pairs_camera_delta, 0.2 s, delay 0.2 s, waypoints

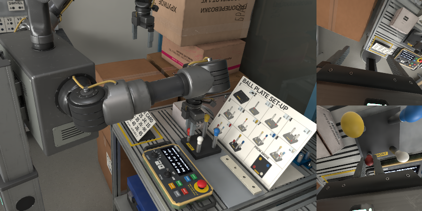R 138 109 1310, -6 85 53, 43 50 -75, 23. L -74 -297 1378, -6 85 53, 61 45 -65, 110. Base. Camera 862, 6 -85 -53

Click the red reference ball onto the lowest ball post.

R: position x=-1 y=+8 z=+5 rotation rx=+0.6 ry=-0.2 rz=+0.0 grip=-22 | L: position x=+0 y=-1 z=+0 | base forward=+0 left=+0 turn_left=+0.0
